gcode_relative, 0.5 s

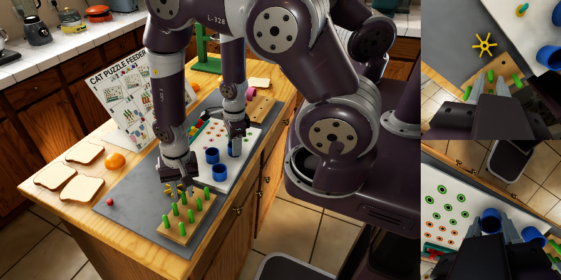R 342 -51 55, -1 0 -100, -64 77 0, 45. L 383 196 71, 1 0 -100, -77 -64 -1, 28. Base. Camera 56 564 640, 41 -66 -63, -87 -48 -6

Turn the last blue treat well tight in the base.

T1 G91 G1 X0.0 Y0.0 Z0.0 A0.0 B0.1 C-0.5 S57.6
T2 G91 G1 X-0.5 Y-0.1 Z-5.6 A0.0 B0.0 C0.0 S0.3
